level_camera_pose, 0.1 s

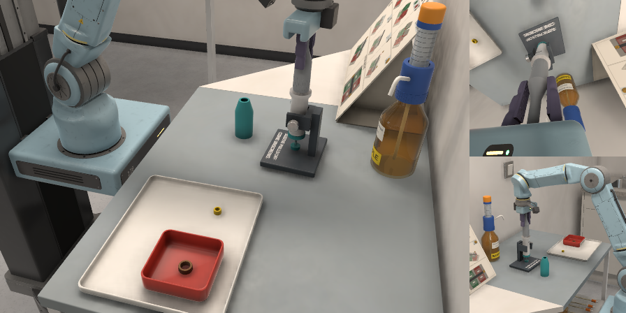R 130 329 760, 0 100 0, 45 0 89, 29. Camera 544, 0 59 81, 100 0 0
R533582440500600500545500589029

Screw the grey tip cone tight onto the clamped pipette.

R534582439500600499580501560000
